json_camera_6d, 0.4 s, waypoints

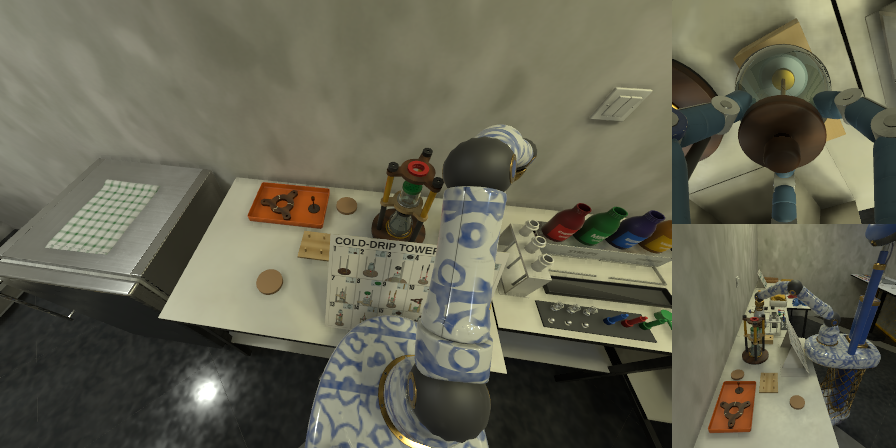R 432 -17 804, -1 60 80, 42 73 -54, 47, tips 0 -33 146, 27 16 146, -27 16 146. Base. Head 8 53. Camera 774, 0 -60 -80
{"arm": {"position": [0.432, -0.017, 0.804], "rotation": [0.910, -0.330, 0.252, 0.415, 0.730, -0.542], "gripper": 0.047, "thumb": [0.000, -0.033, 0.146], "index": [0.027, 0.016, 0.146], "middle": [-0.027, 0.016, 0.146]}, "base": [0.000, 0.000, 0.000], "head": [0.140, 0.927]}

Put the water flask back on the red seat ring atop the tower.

{"arm": {"position": [0.432, -0.027, 0.791], "rotation": [0.910, -0.330, 0.252, 0.415, 0.731, -0.542], "gripper": 0.032, "thumb": [0.000, -0.007, 0.135], "index": [-0.006, -0.003, 0.127], "middle": [0.005, -0.003, 0.128]}, "base": [0.000, 0.000, 0.000], "head": [0.139, 0.927]}
